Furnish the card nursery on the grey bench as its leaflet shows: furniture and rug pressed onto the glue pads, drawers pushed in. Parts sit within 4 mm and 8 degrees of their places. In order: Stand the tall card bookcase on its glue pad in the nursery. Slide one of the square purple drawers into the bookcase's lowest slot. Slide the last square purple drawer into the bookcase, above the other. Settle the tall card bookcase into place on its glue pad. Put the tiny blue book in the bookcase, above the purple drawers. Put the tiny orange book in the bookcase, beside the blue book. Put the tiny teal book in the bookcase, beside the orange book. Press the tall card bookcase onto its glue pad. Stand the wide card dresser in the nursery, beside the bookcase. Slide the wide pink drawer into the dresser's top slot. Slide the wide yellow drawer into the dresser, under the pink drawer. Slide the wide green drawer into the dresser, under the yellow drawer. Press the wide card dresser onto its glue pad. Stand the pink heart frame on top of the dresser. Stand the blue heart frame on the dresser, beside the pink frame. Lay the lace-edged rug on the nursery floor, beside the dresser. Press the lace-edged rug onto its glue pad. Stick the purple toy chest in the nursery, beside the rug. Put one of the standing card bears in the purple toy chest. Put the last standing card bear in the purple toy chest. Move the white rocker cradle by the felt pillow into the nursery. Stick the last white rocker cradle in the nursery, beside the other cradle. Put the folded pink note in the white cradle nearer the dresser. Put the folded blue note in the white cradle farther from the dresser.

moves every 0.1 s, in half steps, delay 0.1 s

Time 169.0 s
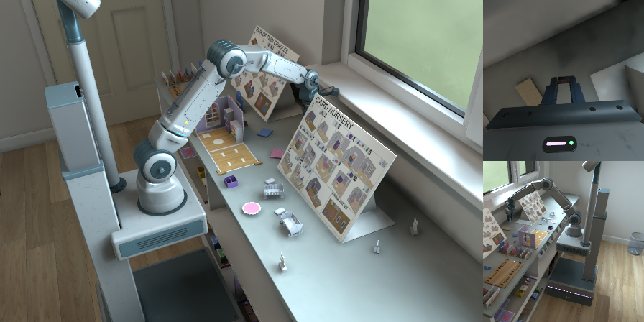C536 R566733623527596505518500402021e484638575

R454458508500428500500
R448472506502428501500
R440480504501428503500
R436486499499428502500
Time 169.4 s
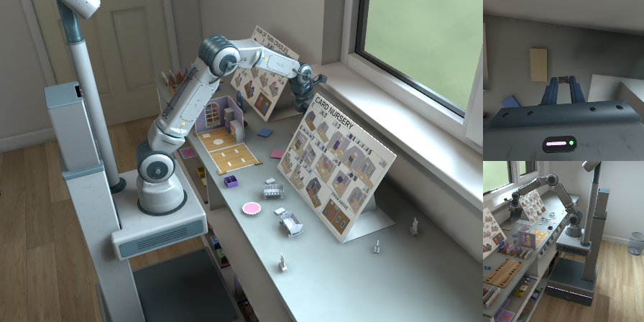C536 R553725624519596520571500430021e480632563

R432490498500428500500e491484446
R430494497500428500500
R431498495502430501500
R435500497501436503500
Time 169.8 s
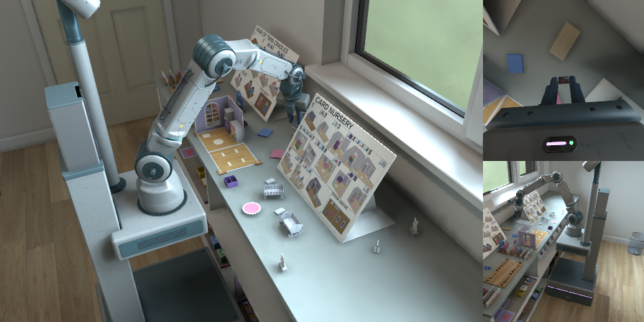C536 R540724623509596526595499470021e478628552

R441500493499440502500
R441502493500442500500
R437504491500440500500
R434504490500434500500
